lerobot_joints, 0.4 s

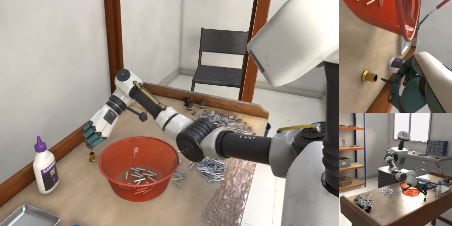R joints 74 23 51 72 -101 -131, 714 -280 65, 65 35 -67, -46 89 1, 0, tips 18 37 106, 19 52 108, 6 44 68, -10 41 60, -21 40 55. Torso joints 158. Camera 179 319 600, 34 -81 -48, -92 -40 3
{"j1.pos": 73.9, "j2.pos": 23.4, "j3.pos": 51.4, "j4.pos": 72.0, "j5.pos": -100.8, "j6.pos": -130.5, "grip.pos": 0, "thumb_x.pos": 17.9, "thumb_y.pos": 37.3, "thumb_z.pos": 106.2, "index_x.pos": 19.1, "index_y.pos": 51.8, "index_z.pos": 107.6, "middle_x.pos": 6.3, "middle_y.pos": 43.7, "middle_z.pos": 67.7, "ring_x.pos": -9.7, "ring_y.pos": 41.0, "ring_z.pos": 60.3, "little_x.pos": -21.1, "little_y.pos": 40.5, "little_z.pos": 54.7, "t1.pos": 157.9}

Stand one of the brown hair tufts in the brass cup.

{"j1.pos": 75.0, "j2.pos": 23.5, "j3.pos": 46.4, "j4.pos": 73.3, "j5.pos": -101.0, "j6.pos": -138.3, "grip.pos": 0, "thumb_x.pos": 18.1, "thumb_y.pos": 40.1, "thumb_z.pos": 104.9, "index_x.pos": 19.2, "index_y.pos": 49.6, "index_z.pos": 107.0, "middle_x.pos": 6.3, "middle_y.pos": 43.7, "middle_z.pos": 67.8, "ring_x.pos": -9.8, "ring_y.pos": 40.9, "ring_z.pos": 60.2, "little_x.pos": -20.7, "little_y.pos": 40.5, "little_z.pos": 54.8, "t1.pos": 157.9}
